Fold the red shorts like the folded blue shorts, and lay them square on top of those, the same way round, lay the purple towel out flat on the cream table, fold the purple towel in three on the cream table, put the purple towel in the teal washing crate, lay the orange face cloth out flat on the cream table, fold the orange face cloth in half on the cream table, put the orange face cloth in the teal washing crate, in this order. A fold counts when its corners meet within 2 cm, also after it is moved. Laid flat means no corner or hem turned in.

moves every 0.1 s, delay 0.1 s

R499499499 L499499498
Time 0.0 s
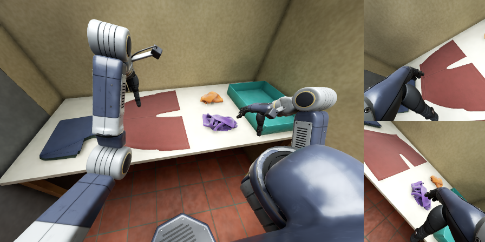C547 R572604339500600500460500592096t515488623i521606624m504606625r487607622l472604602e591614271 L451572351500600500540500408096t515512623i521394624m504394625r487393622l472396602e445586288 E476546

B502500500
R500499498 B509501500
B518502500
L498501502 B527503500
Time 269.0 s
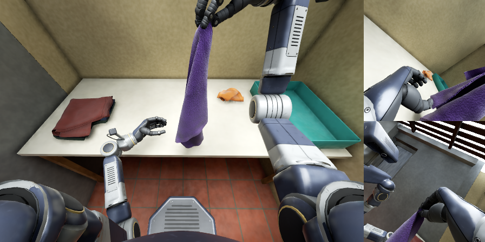C553 R509520325431566470440425474000t514543625i522552626m505551626r487547622l472549609e563572311 L475617331600500501501500400041t515482624i521426626m504425625r487424622l473423609e450635233 E500552

L505472498501497500500t500498500i500501500m500501500
L507468498500496499500t500494499i500504499m500503499
L509465497500495499500t500502500i500499500m500501500
L511464496500494500500
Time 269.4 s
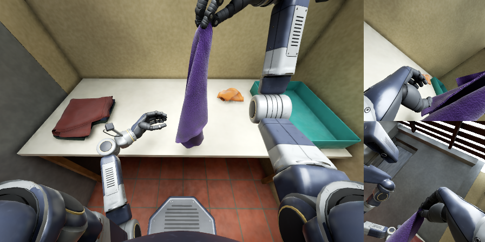C553 R509520325431566470440425474000t514543625i522552626m505551626r487547622l472549609e563572311 L478602331600500508508500400032t515476624i521430625m504429625r487427622l473425609e450635232 E500552

L512465496500495500500
L512469496500496500500m500499500
L513473496500496500500
L512478497500496499500
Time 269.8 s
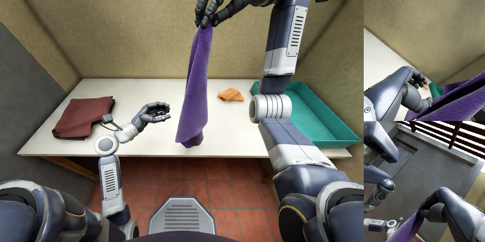C553 R509520325431566470440425474000t514543625i522552626m505551626r487547622l472549609e563572311 L482590330599500514514500401036t515479624i521428625m504428625r487427622l473425609e446635233 E500552

L510483497500497499500
L508487497500498500500
L506491498
L503495498
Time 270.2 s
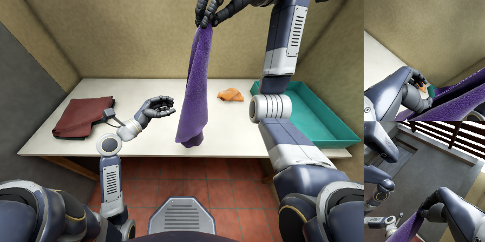C553 R509520325431566470440425474000t514543625i522552626m505551626r487547622l472549609e563572311 L487583329598500518518500402036t515479624i521428626m504427625r487427622l473425609e443636235 E500552

hold
hold
L500500499
L501500499
L504500500
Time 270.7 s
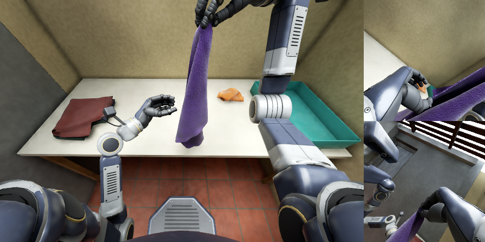C553 R509520325431566470440425474000t514543625i522552626m505551626r487547622l472549609e563572311 L487582329598500518518500402036t515479624i521428626m504427625r487427622l473425609e442636235 E500552

L509500501
L515499502
L519499503
L520500503
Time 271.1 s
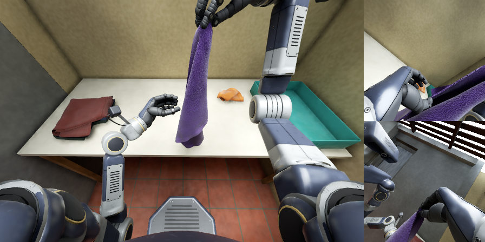C553 R509520325431566470440425474000t514543625i522552626m505551626r487547622l472549609e563572311 L492582330598500518518500402036t515479624i521428626m504427625r487427622l473425609e440636237 E500552

L519500503
L515500502e487499510
L511500501
L505500500
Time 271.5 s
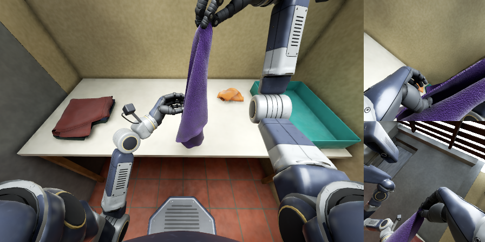C553 R509520325431566470440425474000t514543625i522552626m505551626r487547622l472549609e563572311 L500582332598500518518500402036t515479624i521428626m504427625r487427622l473425609e435636241 E500552

L502499499
hold
hold
hold
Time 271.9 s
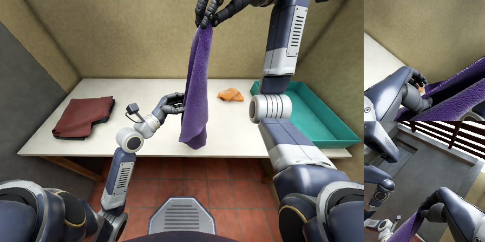C553 R509520325431566470440425474000t514543625i522552626m505551626r487547622l472549609e563572311 L501582332598500518518500402036t515479624i521428626m504427625r487427622l473425609e435636242 E500552

hold
hold
hold
hold
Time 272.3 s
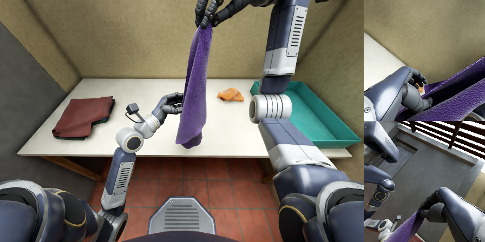C553 R509520325431566470440425474000t514543625i522552626m505551626r487547622l472549609e563572311 L501582332598500518518500402036t515479624i521428626m504427625r487427622l473425609e435636242 E500552

hold
hold
hold
hold
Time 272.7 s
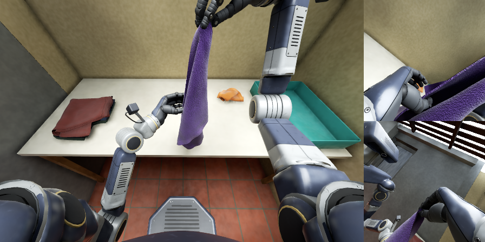C553 R509520325431566470440425474000t514543625i522552626m505551626r487547622l472549609e563572311 L501582332598500518518500402036t515479624i521428626m504427625r487427622l473425609e435636242 E500552

hold
hold
hold
hold
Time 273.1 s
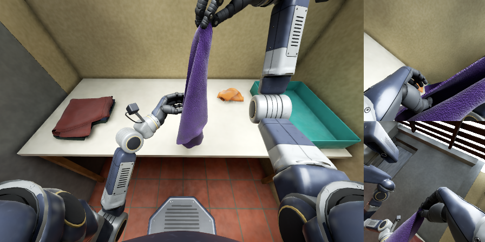C553 R509520325431566470440425474000t514543625i522552626m505551626r487547622l472549609e563572311 L501582332598500518518500402036t515479624i521428626m504427625r487427622l473425609e435636242 E500552

hold
hold
hold
hold
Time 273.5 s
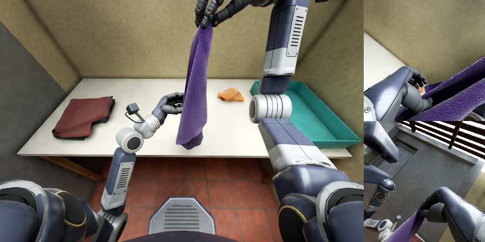C553 R509520325431566470440425474000t514543625i522552626m505551626r487547622l472549609e563572311 L501582332598500518518500402036t515479624i521428626m504427625r487427622l473425609e435636242 E500552

hold
hold
hold
hold
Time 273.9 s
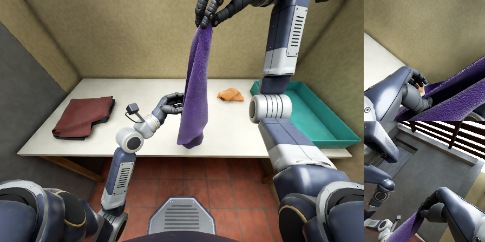C553 R509520325431566470440425474000t514543625i522552626m505551626r487547622l472549609e563572311 L501582332598500518518500402036t515479624i521428626m504427625r487427622l473425609e435636242 E500552

hold
hold
hold
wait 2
L500501497t500493500i500509500m500508500r500506500l500508500
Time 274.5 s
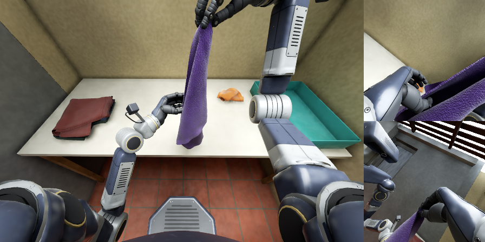C553 R509520325431566470440425474000t514543625i522552626m505551626r487547622l472549609e563572311 L501582332598500518518500402036t515479624i521428626m504427625r487427622l473425609e435636242 E500552

L500504496t500497500i500502500m500501500l500506500
L500506495t501485497i500509498m500504499r500506500l500506500
L500508495t500497500i500505500m500505500r500506500l500504500
L499510496i500504500m500504500l500505500
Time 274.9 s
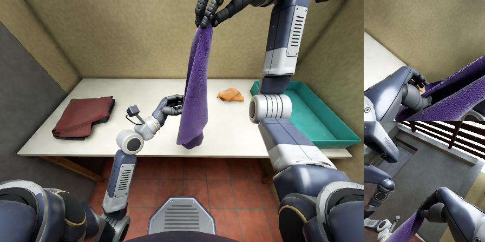C553 R509520325431566470440425474000t514543625i522552626m505551626r487547622l472549609e563572311 L501584330598500518518500402022t516470623i521435625m504431625r487434622l473432609e440636236 E500552

L499513496t499501502i500502501m500504501
L499515495m500503500
L499516496t500497500m500503500
L499517497t501487496i499508497m500504498r500506500l500506500
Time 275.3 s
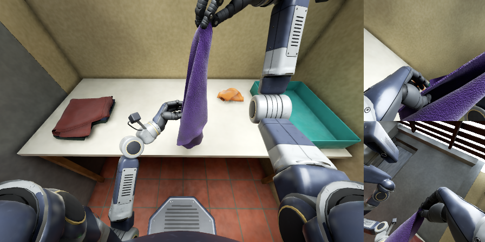C553 R509520325431566470440425474000t514543625i522552626m505551626r487547622l472549609e563572311 L501590329598500518518500402018t515470625i521438626m504437625r487437622l472436609e450634228 E500552

L498517498t500498500i500501500m500501500r500501500l500499500
L498517499i500499500l500499500
L498518499
L498517499l500499500
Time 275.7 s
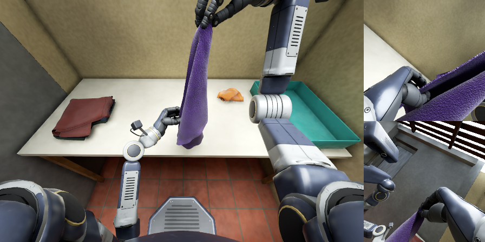C553 R509520325431566470440425474000t514543625i522552626m505551626r487547622l472549609e563572311 L500599329598500518518500402013t515467624i521439625m504438625r487439622l472436609e456632222 E500552

L498517498t500501500
L498517498
L498517499
L498517499
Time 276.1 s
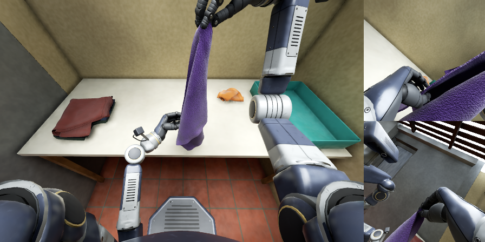C553 R509520325431566470440425474000t514543625i522552626m505551626r487547622l472549609e563572311 L499607329598500518518500402014t515468624i521439625m504438625r487438622l472436609e458631219 E500552

L498516499
L499515499
L499513499e506498498
L499511498
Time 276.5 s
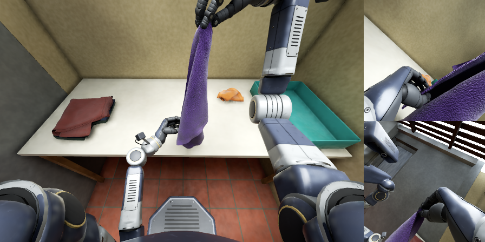C553 R509520325431566470440425474000t514543625i522552626m505551626r487547622l472549609e563572311 L499614329598500518518500402014t515468624i521439625m504438625r487438622l472436609e461630217 E500552

L499509499
L499506499
L499504499
L499502499
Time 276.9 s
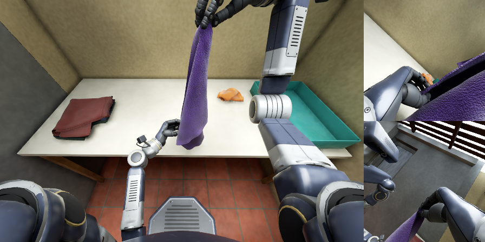C553 R509520325431566470440425474000t514543625i522552626m505551626r487547622l472549609e563572311 L499617329598500518518500402014t515468624i521439625m504438625r487438622l472436609e461629217 E500552

hold
hold
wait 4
L501501500
L502503500
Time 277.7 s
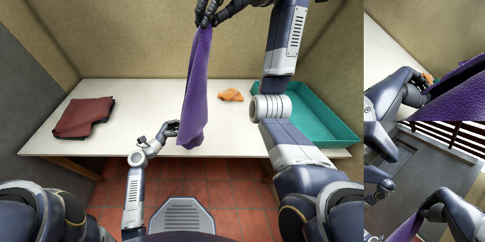C553 R509520325431566470440425474000t514543625i522552626m505551626r487547622l472549609e563572311 L499617329598500518518500402014t515468624i521439625m504438625r487438622l472436609e461630217 E500552

L503505501
L504506502
L504505502
L502504501
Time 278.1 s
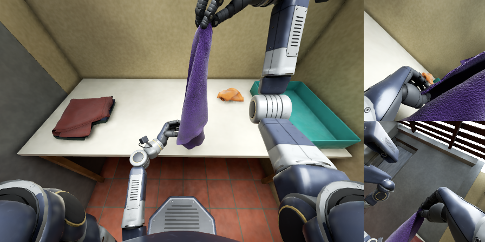C553 R509520325431566470440425474000t514543625i522552626m505551626r487547622l472549609e563572311 L500620330598500518518500402014t515468624i521439625m504438625r487438622l472436609e460630218 E500552

hold
L500500499
hold
hold
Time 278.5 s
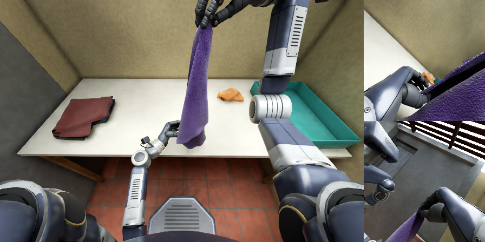C553 R509520325431566470440425474000t514543625i522552626m505551626r487547622l472549609e563572311 L501621330598500518518500402014t515468624i521439625m504438625r487438622l472436609e460630218 E500552

hold
Lt500499500m500501500r500502500l500501500
Lt500495500i500504500m500505500r500506500l500505500
hold
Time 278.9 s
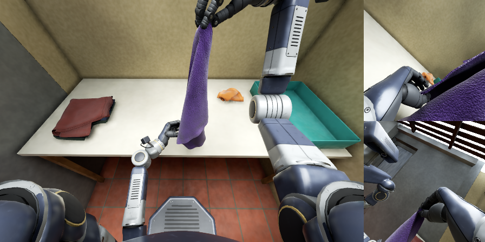C553 R509520325431566470440425474000t514543625i522552626m505551626r487547622l472549609e563572311 L501621330598500518518500402012t515467624i521440625m504440625r487441622l472437609e460630218 E500552

Lt500495500i500504500m500505500r500506499l500506500
Lt500495500i500504500m500505500r500506499l500506500
Li500504500m500505500r500506500l500506500
Lt500495500i500505500m500505500r500505500l501506500
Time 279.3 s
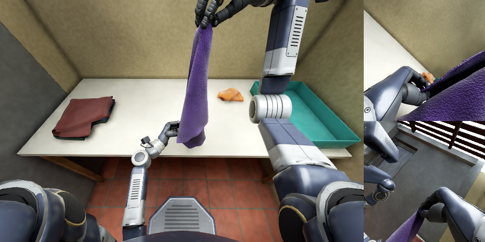C553 R509520325431566470440425474000t514543625i522552626m505551626r487547622l472549609e563572311 L501621330598500518518500402002t515461625i521444626m504446626r487448621l472445609e460630218 E500552

Lt500494500i500506500m500506500r500505500l501506500
Lt500492499i500506499m500507499
Lt500497499i500508498
Lt501485495i499509497m501506497
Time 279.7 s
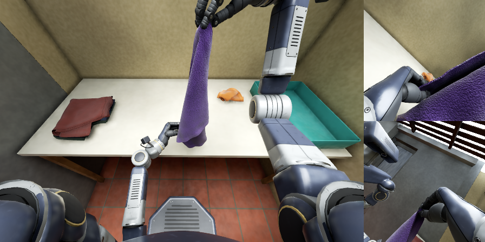C553 R509520325431566470440425474000t514543625i522552626m505551626r487547622l472549609e563572311 L501621330598500518518500402000t515462626i521446627m503449627r487453622l473451610e460630218 E500552

Lt502470487i498516493m501509495
Lt504457478i497522489m502512493
L499499500t505456476i498523489
hold
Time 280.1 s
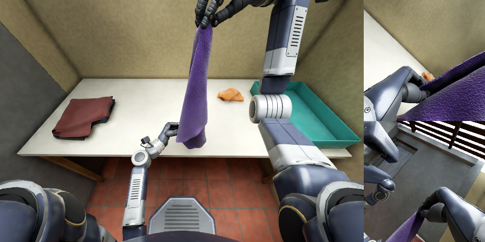C553 R509520325431566470440425474000t514543625i522552626m505551626r487547622l472549609e563572311 L501621330598500518518500402000t516459625i521447626m502452625r487453621l473451609e460630218 E500552

L500500500i497524488
L500500500t505459477
L499499500
L499499500
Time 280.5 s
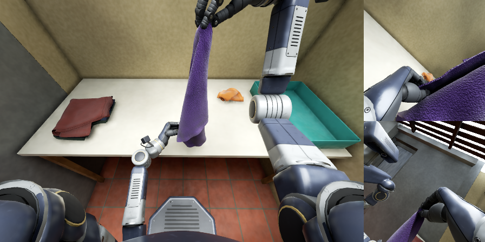C553 R509520325431566470440425474000t514543625i522552626m505551626r487547622l472549609e563572311 L501621331598500518518500402000t516458625i522447626m502452625r487453621l473451609e460630218 E500552

hold
hold
hold
hold
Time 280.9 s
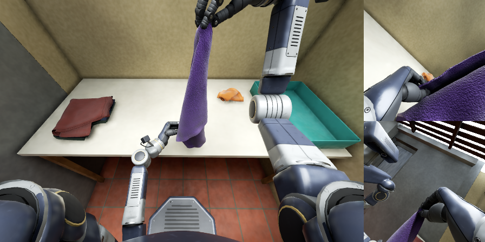C553 R509520325431566470440425474000t514543625i522552626m505551626r487547622l472549609e563572311 L501621331598500518518500402000t516458625i522447626m502452625r487453621l473451609e460631219 E500552

hold
hold
hold
hold
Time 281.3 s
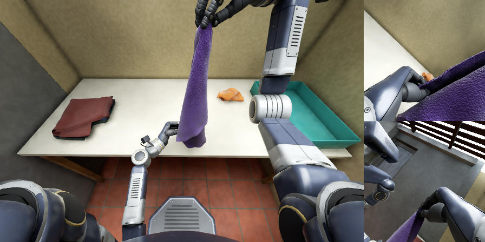C553 R509520325431566470440425474000t514543625i522552626m505551626r487547622l472549609e563572311 L501621331598500518518500402000t516458625i522447626m502452625r487453621l473451609e460631219 E500552

hold
hold
hold
hold
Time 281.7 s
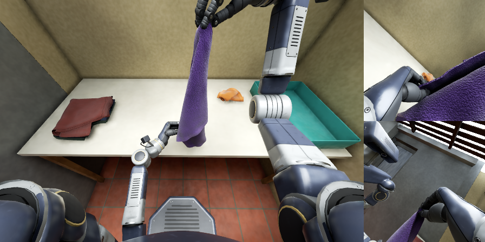C553 R509520325431566470440425474000t514543625i522552626m505551626r487547622l472549609e563572311 L501621331598500518518500402000t516458625i522447626m502452625r487453621l473451609e460631219 E500552

hold
R501499498 L497498499500500501500
R504499498 L494497499500500503500
R506498498500500499500 L491495498500500504500
R508498499500501499500 L489493498500500505500
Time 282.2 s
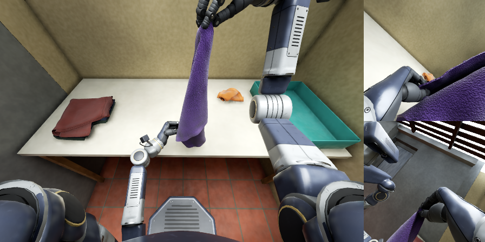C553 R510520324431566470439425474000t514543625i522552626m505551626r487547622l472549609e564571311 L499620331598503518518500402000t516458625i522447626m502452625r487453621l473451609e459631219 E500552

R510498498501501499500 L486491498500500507500
R513499498501501499500 L484490497500501508500
R515499498500502499500e515499496 L481488497500501509500
R516500498500502499500e522498494 L479486497499501510500
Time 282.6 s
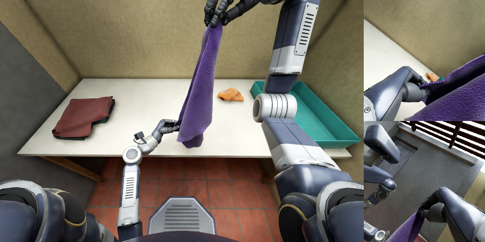C553 R515520324431567472438426475000t514543625i522552626m505551626r487547622l472549609e568571310 L493616330598514517517502401000t516458625i522447626m502452625r487453621l473451609e457632222 E500552

R516501498 L478485497499501511500
R515502498500502499500 L479484497499501511500
R515504498 L479484497499501511500
R515505497501502499500e515502494 L479484496499502511500
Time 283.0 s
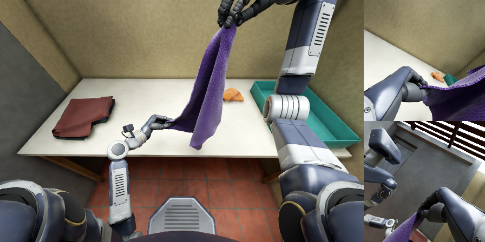C553 R522521324431568474436427477000t514543625i522552626m505551626r487547622l472549609e574571308 L483610330594530516515503401000t516457625i522447626m502452625r487453621l473451609e450635229 E500552

R514506497501502499500e519502492 L480483496500502511500
R514507497500502499500e517503492 L482483496500501511500
R514508497500502499500e512506493 L482484496499501511500
R513509497e506507496 L482484496499501511500
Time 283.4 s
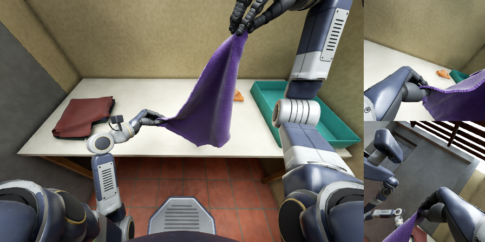C553 R529524323432569477434428479000t514543625i522552626m505551626r487547622l472549609e581573304 L474604328588546514513505401000t516457625i522446626m502452625r487453621l473451609e438636240 E500552

R512511496501501499500e507508495 L483484496499501511500
R511512496501502498500e513508491 L483484496499502510500
R511513496500502498500e516507489 L484484495500502510500
R511514496500502499500e512510490 L484484494500501511500
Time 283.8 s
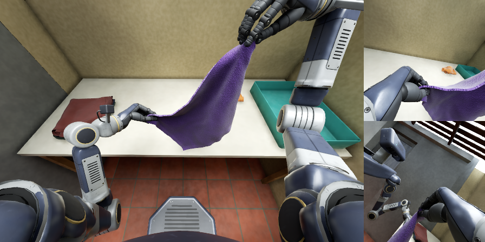C553 R535529322432571479432429480000t514543625i522552626m505551626r487547622l472549609e587577300 L466597327579560511510506401000t516457625i522446627m502452625r487453621l473451609e424633252 E500552

R511516496500502499500e508513491 L485485494499501511500
R510518496500502499500e507514491 L486485495499501511500
R509518495501502499500e510513488 L487485495499502511500
R508519495e513511486 L488486494499502511500
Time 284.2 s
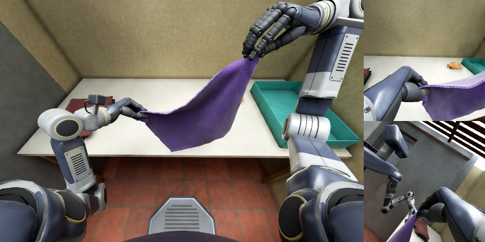C553 R539537321433571482431430482000t514543625i522552626m505551626r487547622l472549609e591583295 L459591325568573510507507400000t516456625i522446627m502452625r487453621l473451609e411625263 E500552

R508521495500501499500 L489486493500501511500e472477520
R507522495500502498500 L489485493500501511500e469473517
R506522494501502498500e508515485 L490486494499501511500e468469514
R505524494501502499500e511514482 L490487494499501511500e469466510
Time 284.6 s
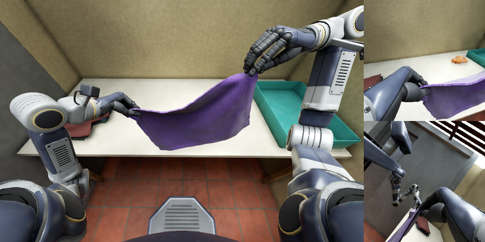C553 R543547319433573484429432484000t514543625i522552626m505551626r487547622l472549609e595590289 L454585322554584508504507400000t517456625i522446627m502452625r487453621l473451609e398613271 E500552

R505525494500502499500e507517483 L492487493499501511500e470465508
R504525494500502499500e503518485 L493487493499501510500e472463507
R503526495500502499500e506515482 L493487493499501510500e475462505
R502527495500502499500e506514481 L494487493499502511500e478461504
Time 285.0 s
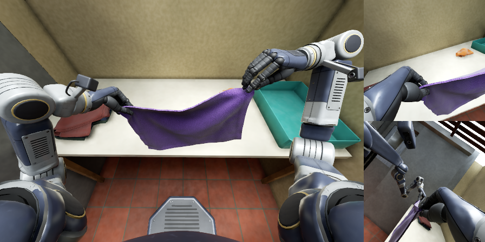C553 R545559317434574486428432486000t514543625i522552626m505551626r487547622l472549609e598597281 L450580320540592506502506400000t517456625i522445627m502452625r487453621l473451609e385596275 E500552

R502525494501502498500e502514484 L495488493500502510500t504462478e483464503
R501521495e503511485 L497490494500501508500e488470503
R500517496500501499500e505506486 L498491495499500507500e490474503
R500514497e503506488 L498493496499500506500e493477501
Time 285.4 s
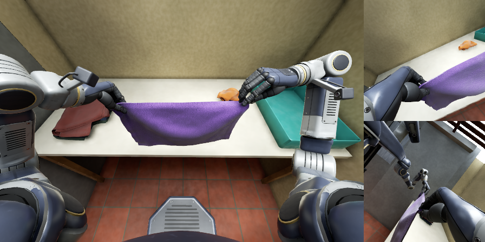C553 R545569316435575488426434487000t514543625i522552626m505551626r487547622l472549609e599602274 L447575318526596505499506400000t517456624i522445627m502452625r487453621l473451609e379582276 E500552

R500511497500501500500 L499495496500501504500e494483498
R500507497 L499496497500501502500e496487497
R500503498 L499498498500500501500e497492497
Le500497499
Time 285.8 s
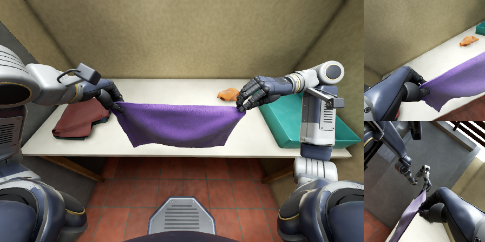C553 R545574315435575489426434488000t514543625i522552626m505551626r487547622l472549609e599604271 L446574317521598505498505400000t517455624i522445627m502452625r487453621l473451609e377576275 E500552

hold
hold
hold
hold
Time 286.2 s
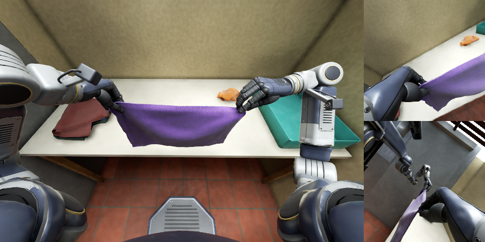C553 R545574315435575489426434488000t514543625i522552626m505551626r487547622l472549609e599605271 L446574317520598505498505400000t517455624i522445627m502452625r487453621l473451609e377576275 E500552

hold
hold
hold
hold
